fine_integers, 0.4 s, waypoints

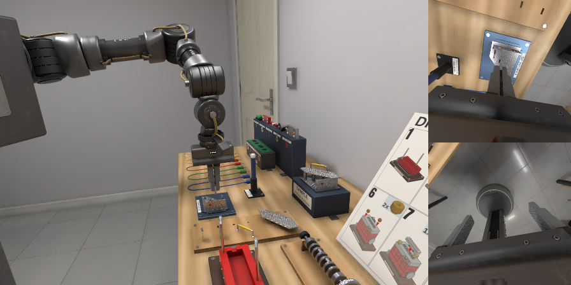R 355 -154 298, 0 0 -100, 0 -100 0, 110. L 504 335 55, 0 0 -100, -90 -44 0, 2. Base. Camera 721 -258 358, -32 91 -27, 95 31 -8
35482,-15396,29762,-31403,6,-10,11000,50417,33533,5470,26652,-16573,-57,226,0,0,0

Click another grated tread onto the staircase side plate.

35512,-15406,29751,-31401,7,-11,11000,50436,33696,3461,26670,-16589,-71,26,-15,0,3
